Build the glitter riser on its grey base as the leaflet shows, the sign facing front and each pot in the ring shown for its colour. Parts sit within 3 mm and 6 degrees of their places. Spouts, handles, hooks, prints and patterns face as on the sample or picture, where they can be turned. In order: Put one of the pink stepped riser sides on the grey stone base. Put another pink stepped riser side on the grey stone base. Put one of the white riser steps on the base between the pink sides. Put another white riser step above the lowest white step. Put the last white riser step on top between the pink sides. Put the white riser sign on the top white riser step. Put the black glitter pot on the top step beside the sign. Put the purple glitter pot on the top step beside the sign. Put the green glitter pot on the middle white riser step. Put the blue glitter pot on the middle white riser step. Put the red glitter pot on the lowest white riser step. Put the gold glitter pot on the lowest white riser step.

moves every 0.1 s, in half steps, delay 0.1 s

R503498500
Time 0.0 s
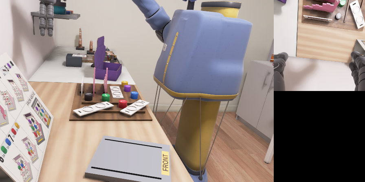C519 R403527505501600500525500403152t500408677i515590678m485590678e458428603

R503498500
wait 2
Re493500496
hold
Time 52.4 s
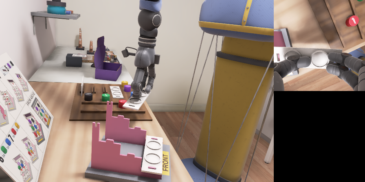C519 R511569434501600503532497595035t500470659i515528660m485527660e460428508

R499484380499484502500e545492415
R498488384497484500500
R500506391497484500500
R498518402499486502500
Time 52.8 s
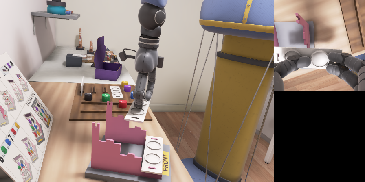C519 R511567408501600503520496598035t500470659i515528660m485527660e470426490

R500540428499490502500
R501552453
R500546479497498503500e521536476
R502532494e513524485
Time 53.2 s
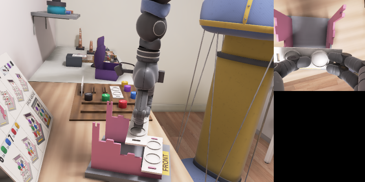C519 R510574392500600504513496599035t500470659i515528660m485527660e479432478

R502516501e505514494
R503508503e503510497
R503500500
hold
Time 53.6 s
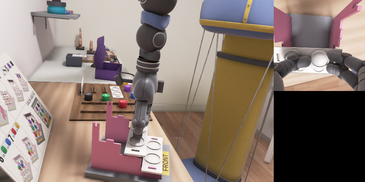C519 R510579391499600503512497599035t500470659i515528660m485527660e481435476

hold
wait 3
R503496503
hold
Rt500510495i500493498
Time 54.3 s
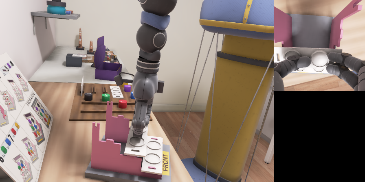C519 R510579391499600503513497599035t500470659i515528660m485527660e481435476

hold
hold
R497500503496504499500
R492504503492508501500
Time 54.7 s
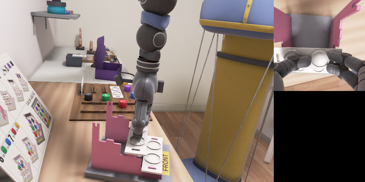C519 R510579391499600503513497599035t500470659i515529661m485527660e480435476

R492506503
R499506502497502500500
R503506500
R503506500
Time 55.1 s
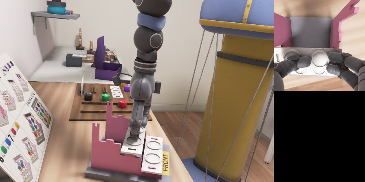C519 R508581392499600499516501599035t500470658i515529661m485527660e478436479

R503506500
R503508500
R503508500
R503508500
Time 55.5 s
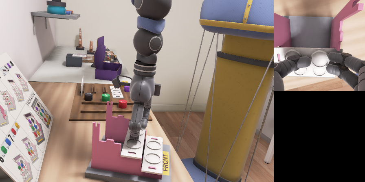C519 R509582392499600499516501599035t500470659i515529660m485527660e478438479

hold
Rt500511494m500495499
hold
hold
R503498503
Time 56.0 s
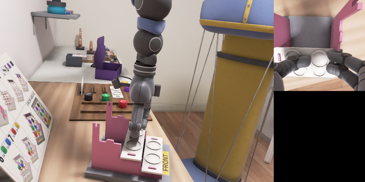C519 R508583391499600499516501599035t500470659i515528660m485527659e479438479

R503490503
R503484500
R503480500
hold
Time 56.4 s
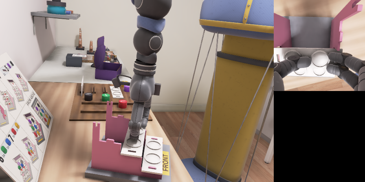C519 R508581392499600499516501599035t500471658i515529661m485528661e478437479

hold
hold
hold
R503498500500502500500
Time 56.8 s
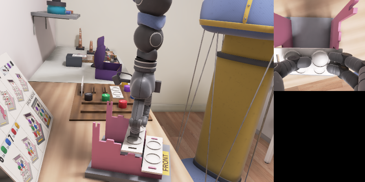C519 R508580392499600499516501599035t500471658i515529661m485528661e478436480

R504500498
R504504498500502500500
R503506500
R503506500
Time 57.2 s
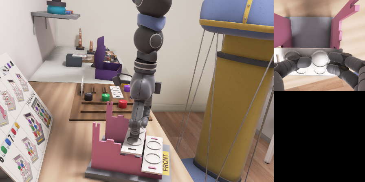C519 R509581391500600499518501598035t500471658i515529661m485528661e478437479

R503506500
R503506500
R502506501
R504506501503500500500
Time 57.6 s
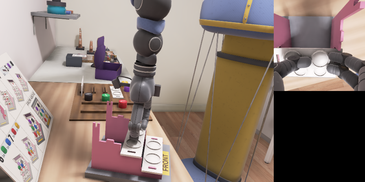C519 R509583391500600499518501598035t500471658i515529661m485528661e478438479

R504504501504500498500
R504502498503500500500
hold
hold
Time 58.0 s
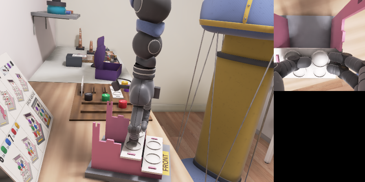C519 R509584391500600501517499598035t500471658i515529661m485528661e479439478

hold
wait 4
R503500500t500505498i500495499m500496499
Rt500501500i500499500m500499500
Rt500498500i500502500m500502500
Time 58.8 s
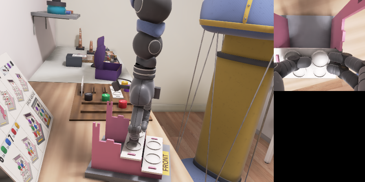C519 R509584391500600501518499598035t500471658i515529661m485528661e480439478

Rt500497500i500503500m500503500
hold
hold
Ri500502500m500502500
Ri500502500
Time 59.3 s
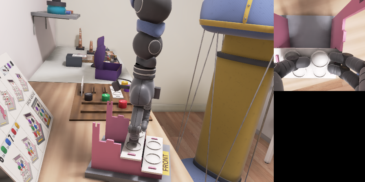C519 R509584391500600501518499598039t500468658i515531661m485530661e480439478

R502490501t500498500i500503500
R503474503i500503501
R499450513t500497500m500503500
R497430534500498500500t500498501i500501500
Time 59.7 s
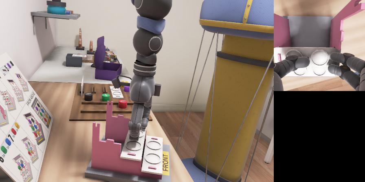C519 R509581392500600501518499598043t500467657i515534661m485531660e479438478

R490434566500494500500i500500499m500502500e458450551
R482462599501490498500i500499499
R478492619503490500500
R477512626503490500500
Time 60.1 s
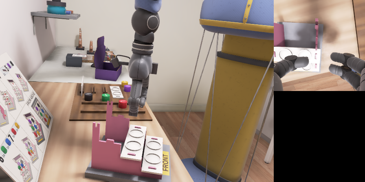C519 R506570408500600500513500599046t500465658i515534660m485533661e470428490

R478522625503490500500
R478524625503490500500
R478524625503490500500e461500590
R479522628500490500500e462496597
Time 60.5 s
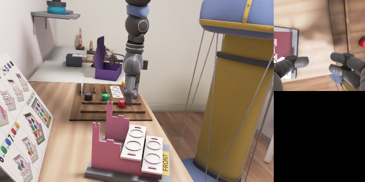C519 R500575435500600501505499600046t500465658i515533660m485533661e459428509

R478522625500490500500
R478522625503490500500
R478524625503490500500
R478522625503490500500e476506606
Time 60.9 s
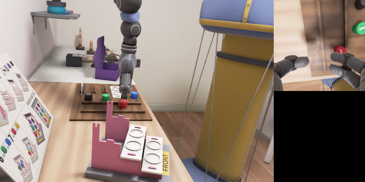C519 R495580462499600502498498600046t500465658i515533660m485533661e452428531

R480524626502490501500e480506610
R480522623502490501500e486506610
R478522625501490498500e491502617
R477524626503490500500
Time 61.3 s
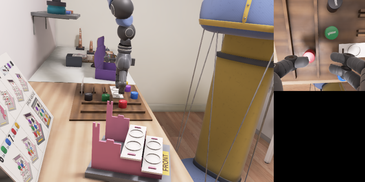C519 R490586488499600502490498600046t500465658i515533660m485533661e448429554

R478522625502490501500
R480524623502492501500
R479522618500492500500e516520636
R483518602500492500500e526540643
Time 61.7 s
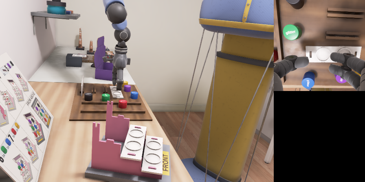C519 R485591515499600502483497599046t500465658i515533660m485533661e448430580

R487516576502494501500e528550626
R491510550502496501500e524538588
R496508526e516526549
R499502510e510516522
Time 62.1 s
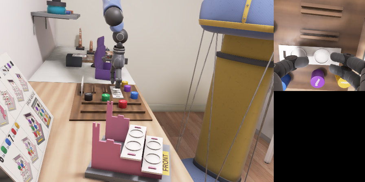C519 R482595530499600502479497598046t500465658i515533660m485533661e453438605

hold
hold
hold
hold
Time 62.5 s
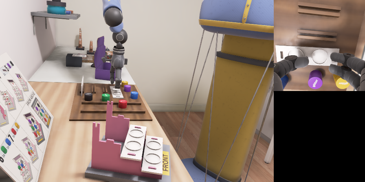C519 R482595530499600503479497598046t500465658i515533660m485533661e454440607

R503496500
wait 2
R503496500
hold
R503496500
R503498500
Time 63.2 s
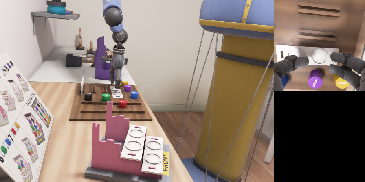C519 R482595530499600503479497598046t500465658i515533660m485533661e454440608

R501508498e503514508
R501520498500500497500e508530512
R503524503e506526508
R503520503t500503500i500496500m500495500e503516503
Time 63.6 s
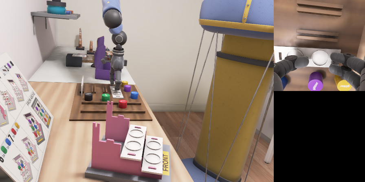C519 R482598530500600503479497598046t500465658i515533660m485533661e454443608

R503510500i500495500e502508501
R503504500t500504501i500495500m500494500e503508503
Rt500505501i500495500m500494500e500502503
Ri500495500m500499499
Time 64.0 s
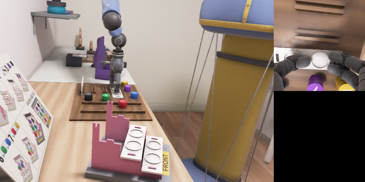C519 R482600530500600502479498598037t500469658i515529660m485529661e455445609

Rt500498501i500495500m500500499
Rt500501499i500497498m500496498
R503500500t500505498i500495497m500493498
R504486498t500509497i500493496m500491497
R504466498m500492497
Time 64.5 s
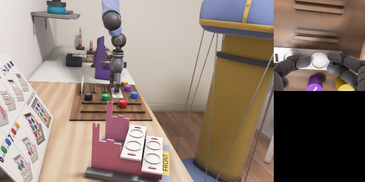C519 R482600530500600502479498598036t500469658i515527660m485528660e455445609

R505438488t500510496i500493497m500491497
R507418474
R509412444502504501500
R512418417502506501500e478472438
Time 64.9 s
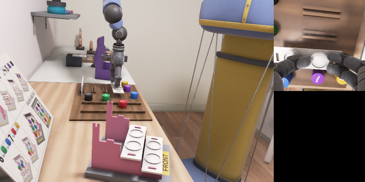C519 R482589528500600502479498598035t500469659i515527660m485528660e455441610

R513438397503508500500e471478406
R514452384501508498500e473482391
R514464381500508500500
R515466380500508500500
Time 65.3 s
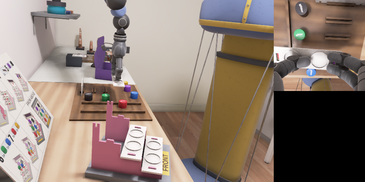C519 R484576507500600503485498599035t500469659i515527660m485528660e450436592

R516468381500508500500
R516466381500508500500e494488388
R516468381499508502500
R515468377499508502500
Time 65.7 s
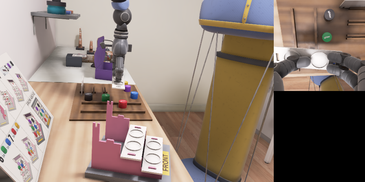C519 R487569482501600503491497600035t500469659i515527660m485528660e447434566

R515470383500508500500
R515468380499508502500
R516468381499508502500e519490394
R516468381499508502500e523488395
